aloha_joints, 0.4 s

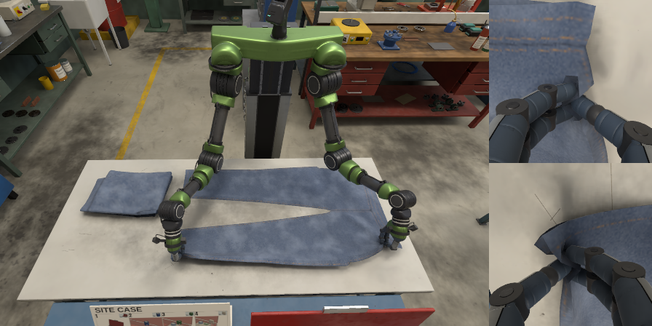R joints 21 32 78 16 -70 158, 692 -425 64, 5 0 -100, -100 -1 -5, 0, tips 0 -7 146, 12 4 147, -12 5 147. L joints 27 31 81 19 -73 154, 663 470 66, 5 0 -100, 100 0 5, 0, tips 0 9 144, 12 -3 146, -12 -3 146. Torso joints 577. Base. Camera 1082 -175 1114, -65 3 -76, 3 100 1
[0.464, 0.539, 1.409, 0.327, -1.271, 2.691, 0.00, 0.000, 0.009, 0.144, 0.012, -0.003, 0.146, -0.012, -0.003, 0.146, 0.373, 0.558, 1.370, 0.273, -1.223, 2.765, 0.00, 0.000, -0.007, 0.146, 0.012, 0.004, 0.147, -0.012, 0.005, 0.147, 0.577, 0.000, 0.000, 0.000]

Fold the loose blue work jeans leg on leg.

[0.498, 0.486, 1.600, 0.374, -1.332, 2.699, 0.00, 0.000, -0.016, 0.129, 0.012, 0.018, 0.134, -0.012, 0.018, 0.134, 0.402, 0.488, 1.568, 0.315, -1.275, 2.767, 0.00, 0.000, 0.023, 0.127, 0.012, -0.019, 0.134, -0.012, -0.019, 0.134, 0.577, 0.000, 0.000, 0.000]
